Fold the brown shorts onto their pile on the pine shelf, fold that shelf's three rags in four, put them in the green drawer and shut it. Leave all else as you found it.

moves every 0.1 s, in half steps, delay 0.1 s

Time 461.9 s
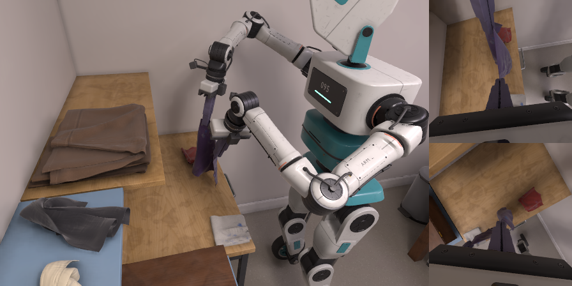C534 R496630477483598496548512587002e539553547 L506640443476590536595514528002e566610366

R503504503494536498500 L502490491493500499500
R504504501494536498500 L502490491493500499500
R503504500493538499500 L504492490490502499500
R503504503493538499500 L502490491490502499500
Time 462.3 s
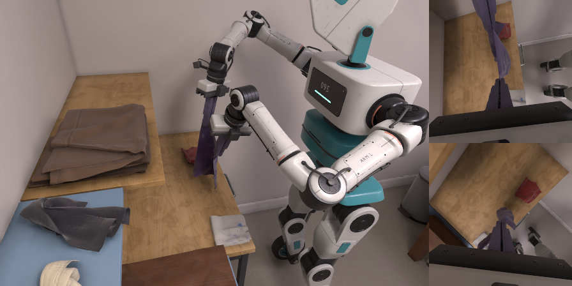C534 R496631477483598496571515569002e539552547 L507638441477592530595515527002e564607367

R505502504494536498500 L502488491492500501500
R505504504494536498500 L502488491493500499500
R503504503494536498500 L502488491491502498500
R502506504494536498500 L501488493490502499500
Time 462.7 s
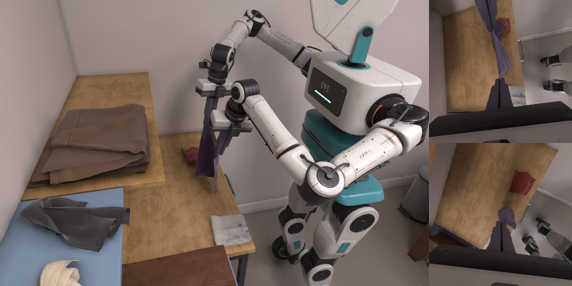C534 R497631477483598496587517546002e540552548 L508635439478594525595516525002e563603368

R505506504494536498500e506490500 L502488494490500499500
R506504505496534499500 L502490494492500501500
R505502504497520500500 L502494494
R500502503
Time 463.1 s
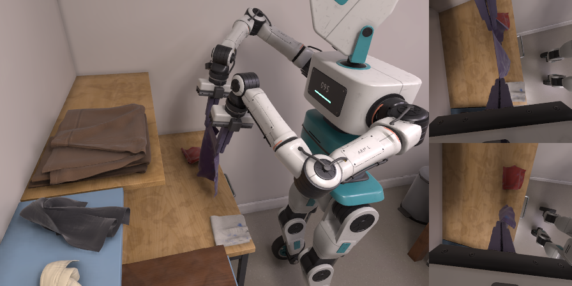C534 R498632478483598496595517525002e541550547 L508633439477595519596518524002e561601369

hold
hold
hold
hold
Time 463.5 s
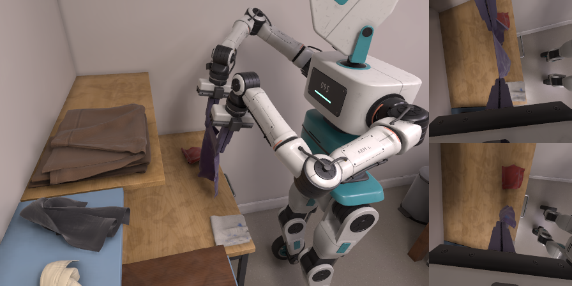C534 R498632478483598495595517524002e541550548 L508633439478595520596518524002e561601369

hold
hold
hold
hold
